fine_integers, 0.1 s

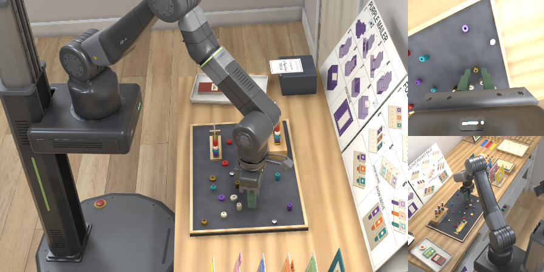R 541 -336 43, 0 0 -100, -17 -99 0, 25. Camera 597 -1517 1244, -11 76 -64, 99 9 -6
54088,-33647,4304,-31297,2687,9,2498

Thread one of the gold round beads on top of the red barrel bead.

54119,-33631,2885,-31300,2685,2,2498
